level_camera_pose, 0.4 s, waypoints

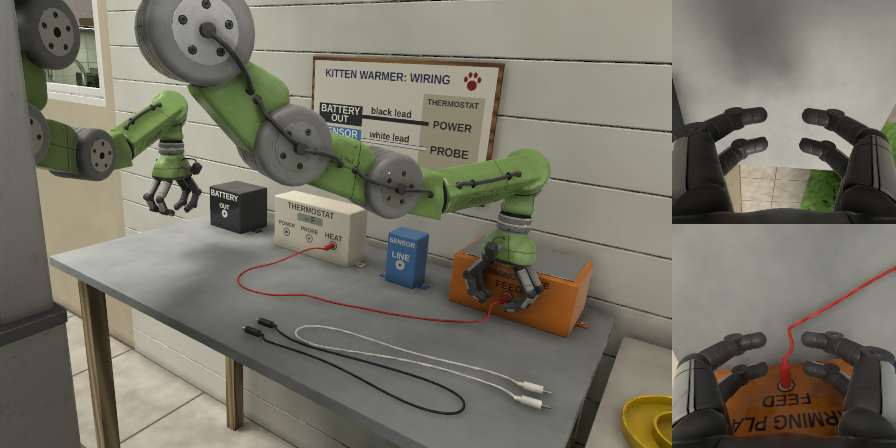R 328 419 860, -6 100 -7, -76 0 66, 33, tips 18 -25 131, 18 25 131, -18 28 130, -18 -26 130. L -386 370 1199, 1 100 -4, -50 -3 -86, 34, tips 18 25 131, 18 -25 131, -18 -25 131, -18 25 130. Base. Camera 466, 1 30 95, 100 -5 0
R582605465494600493424500566033t500500500i500500500m500500500r500500500 L403592550501600496450497414034t500500500i500500500m500500500r500500500 B500500500

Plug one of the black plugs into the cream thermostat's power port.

R572593454493600495438500578034i500501500m500497500r500501500 L436593531502600493450495414034t500501500i500501500 B500500499
